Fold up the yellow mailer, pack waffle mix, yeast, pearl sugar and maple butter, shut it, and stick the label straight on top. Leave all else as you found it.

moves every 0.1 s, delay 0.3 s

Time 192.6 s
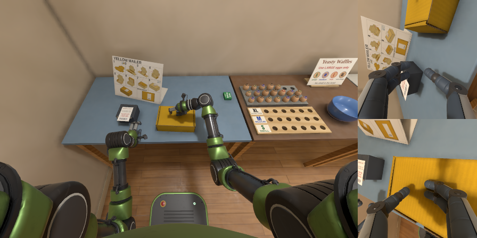C556 R495668378453583528588542523029t500476646i512523646m488521646e550648283 L439670351505546588508588453028t500523645i512478647m488478647e449657230

R548463533488513501500m500495498 L465499506503501503500
R545475530490511501500
R531486520m500496499
Rm500498499
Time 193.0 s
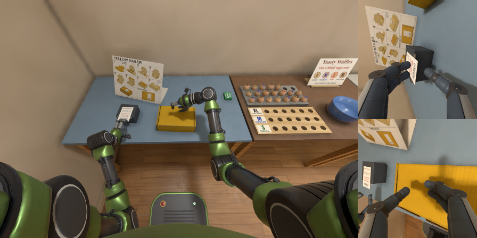C556 R500658382454585526589544514033t500476646i512523646m488529649e552646288 L417671356507539592499592461028t500523645i512478647m488478647e450657237

hold
hold
hold
L501502504t500499500i500502500m500502500
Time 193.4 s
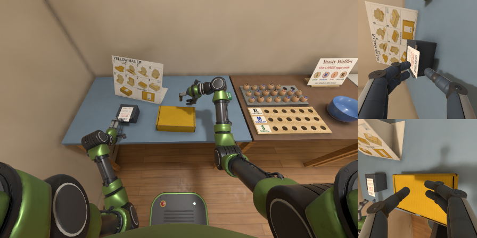C556 R511652389455587523589546502030t500476646i512523646m488523647e555641295 L412670357507538592497592462028t500523645i512478647m488478647e448657239

L502505509t500496500i500505500m500505500
L503507516m500505500
L503509521t500496500i500505500m500505500
L502507522t500499500i500501500m500501500
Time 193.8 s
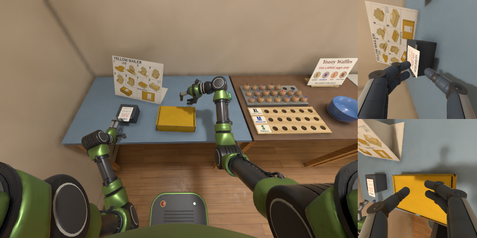C556 R512652390456587523589545501030t500476646i512523646m488523646e555641296 L413670357506538592497593462028t500523645i512478647m488478647e448657239

L502505519t500496499i500503499m500503499
L501502513t500499500i500501500m500501500
Lt500497499i500503499m500503499
Lt500499500i500500501m500501500
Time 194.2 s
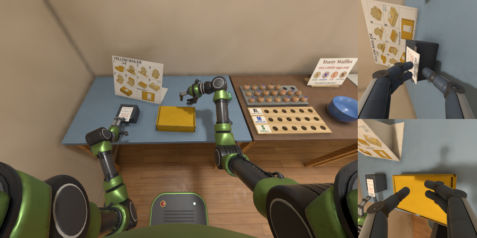C556 R512652390456587523589545501030t500476646i512523646m488523646e555641296 L413673363506538592497593462018t500519645i512484647m488483647e446657243

Lt500498500i500501500m500501500
Lt500496499i500504499m500504499
Lt500501501i500499500m500499501
Lt500498501i500503501m500502501
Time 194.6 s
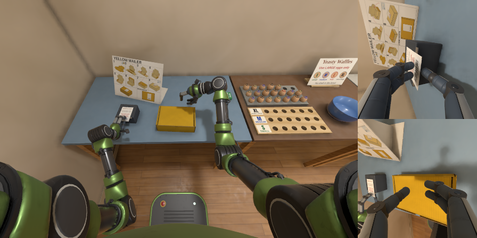C556 R512652389456587523589545501030t500476646i512523646m488523646e555641296 L413674366506538592497593462012t500515645i512486646m488486646e445657245

Lt500497501i500503501m500503501
Lt500496500i500505500m500505500
Lt500495500i500506500m500506500
Lt500495500i500506500m500506500
Lt500495500i500505500m500505500
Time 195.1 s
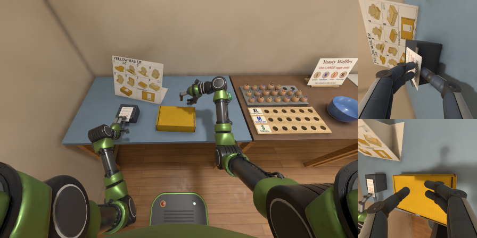C556 R512652389456587523589545501030t500476646i512523646m488523646e555641296 L413674366506538592497593462007t500513645i512489647m488488647e445657245

Lt500498499i500503499m500502499
Lt500494497i500506497m500506497
Lt500489494i500509495m500509495
Lt500488494i500510495m500510495
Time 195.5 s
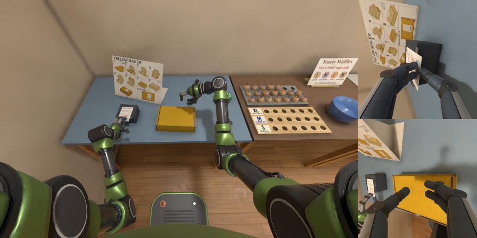C556 R512652390456587523589545501030t500476646i512523646m488523646e555641296 L413674366506538592497593462000t500509646i512493648m488493648e445657245

Lt500488494i500511495m500510495
hold
hold
Lm500510496
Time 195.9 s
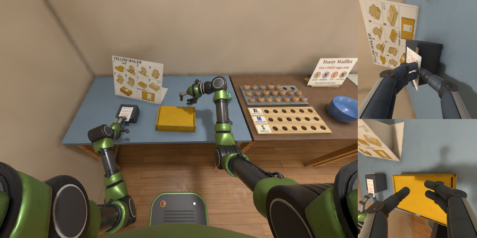C556 R512652390456587523589545501030t500476646i512523646m488523646e555641296 L413674366506538592497593462000t500508645i512493647m488493646e445657245

L501499498
L501493498
L501485498
L501475498
L500466498
L500460498
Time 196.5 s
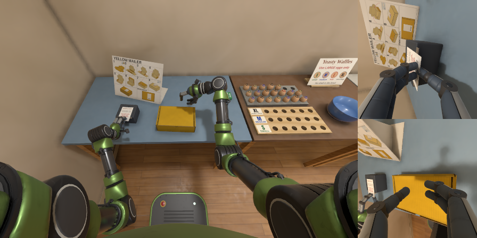C556 R512652389456587523589545501030t500476646i512523646m488523646e555641296 L413673366506538592497593462000t500507645i512493647m488493646e445657245

L500459499
L500464500t500495498i500507497m500507497
L501470500
L500480500
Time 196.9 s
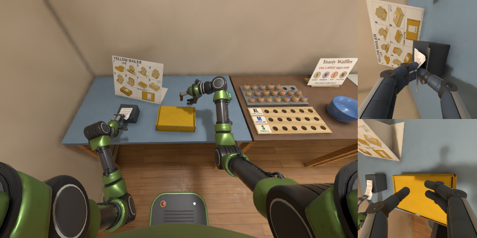C556 R512652389456587523589545501030t500476646i512523646m488523646e555641296 L413665366506538592497592462000t500506644i512494646m488494646e444657248

hold
L500495499
hold
hold
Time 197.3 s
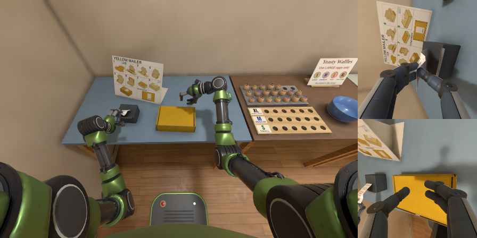C556 R512652389456587523589545501030t500476646i512523646m488523646e555641295 L414655366506538592497592462000t500506644i512494647m488494646e442657252

hold
L515496495
L530493491
L551491488
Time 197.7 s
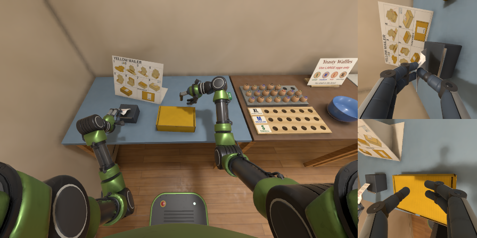C556 R512652389456587523589545501030t500476646i512523646m488523646e555641296 L413654366506538592497592462000t500506644i512494647m488494646e442657252

L564489487
L574490490501499500500
L578491495
L580494501
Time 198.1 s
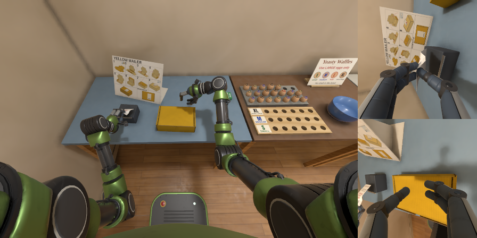C556 R512652389456587523589545501030t500476646i512523646m488523646e555641295 L421653364506538592497592462000t500506644i512494647m488494646e444657249

L580496506i500508496
R500499499 L580497509t500495498
L580499511t500494498i500509496
L580500510500500500500t500495498i500508497
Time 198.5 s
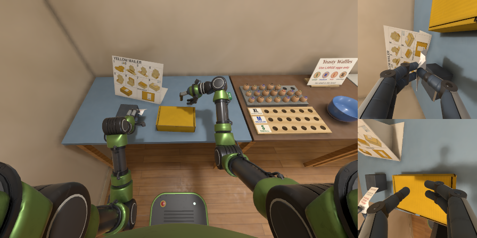C556 R512652390456587523589545501030t500476646i512523646m488523646e555641296 L444650363505538593498593462000t500506644i512494647m488494646e446657244

L581501510t500493497i500509496
L581504507t500494498i500508497
L579506504i500508496
L570508501t500493497i500509495m500508496
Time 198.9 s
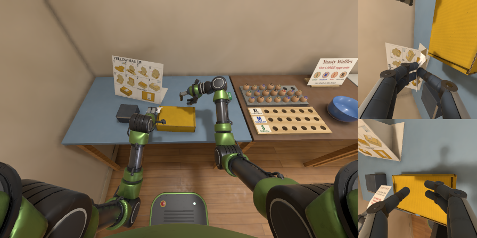C556 R512652389456587523589545501030t500476646i512523646m488523646e555641296 L472650367504538593498593463000t500507644i512494647m488495646e450657252

L558507499t500494498i500508496m500507497
L539505498t500493497i500509496m500508496
Lt500495498i500508497m500506497
L508501498500500499500
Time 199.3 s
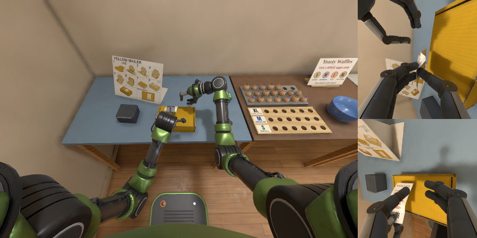C556 R512652389456587523589545501030t500476646i512523646m488523646e555641295 L496652369504537593498593463000t500507644i512494646m488495646e457655258

hold
Li500508496
hold
hold
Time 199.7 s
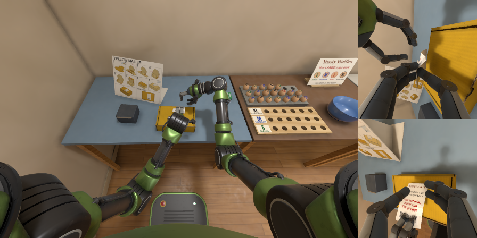C556 R512652389456587523589545501030t500476646i512523646m488523646e555641295 L503653369504537593498593463000t500507644i512494647m488495646e458655259

L500504497500502499500
L501509494500504499500
L500514493
L500516493
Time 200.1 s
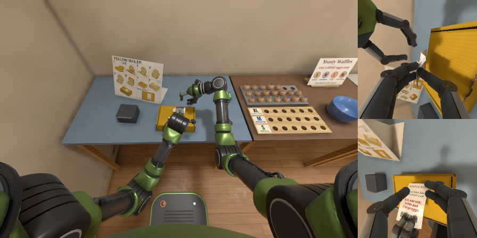C556 R512652389456587523589545501030t500476646i512523646m488523646e555641295 L503653368504538593498593462000t500507644i512495647m488495646e458655259

L499517493498501499500
L500516493496500500500
L500515493493500500500
L500514493490500500500
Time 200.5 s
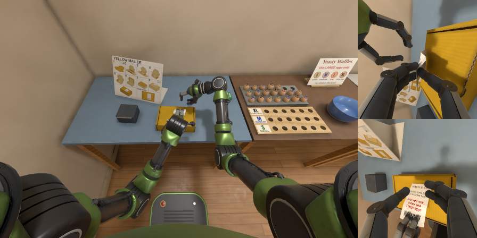C556 R512652389456587523589545501030t500476646i512523646m488523646e555641295 L504657367508538592498593463000t500507644i512495647m488495646e456656257

L499513493488500500500
L499512494487500501500
L500511496487500501500
L500509497488500501500
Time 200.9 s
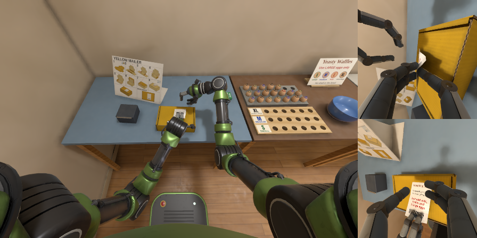C556 R512652389456587523589545501030t500476646i512523646m488523646e555641296 L504662365508543590498590457000t500507644i512495647m488495646e456656256

L500505498491500500500
L499503498
hold
hold
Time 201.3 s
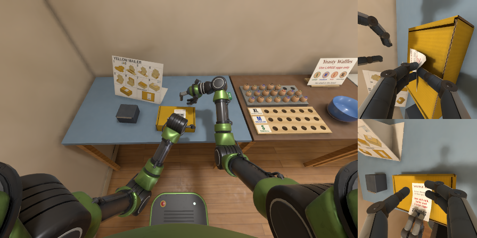C556 R512652389456587523589545501030t500476646i512523646m488523646e555641295 L504666364507556582497583444000t500507644i512495647m488495646e458655261

hold
R493504497 L499499500500502500500
R486510494 L498499501500503500500
R476517491 L497499502500505500500
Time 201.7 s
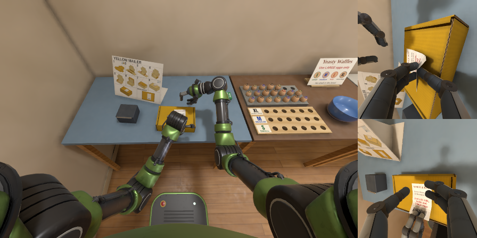C556 R512652389456587523589545501030t500476646i512523646m488523646e555641295 L503667363508559580497581441000t500507644i512495647m488495646e458655261

R471521489 L496499502500505500500
R471525487 L496499502
R475527487
R483527488
